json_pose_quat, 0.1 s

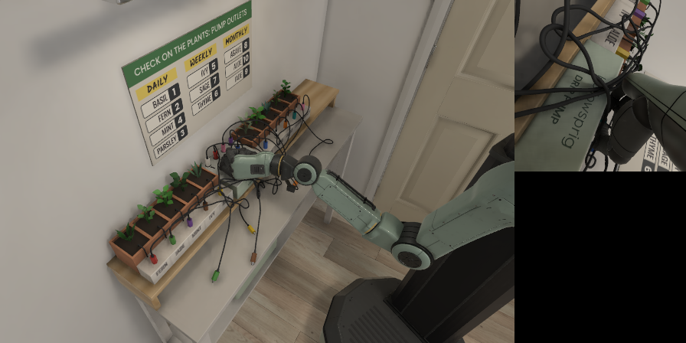R 373 -632 171, -2 -98 -18, 100 -3 5, 0, tips 18 43 129, 24 67 132, 8 54 75, -13 52 67. Base. Camera 733 48 884, -39 -57 -72, -83 56 0
{"arm": {"position": [0.373, -0.632, 0.171], "rotation": [0.460, 0.562, 0.522, -0.447], "gripper": 0.000, "thumb": [0.018, 0.043, 0.129], "index": [0.024, 0.067, 0.132], "middle": [0.008, 0.054, 0.075], "ring": [-0.013, 0.052, 0.067]}, "base": [0.000, 0.000, 0.000]}

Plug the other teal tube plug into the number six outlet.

{"arm": {"position": [0.372, -0.634, 0.162], "rotation": [0.457, 0.562, 0.525, -0.448], "thumb": [0.025, 0.063, 0.118], "index": [0.030, 0.046, 0.118]}}
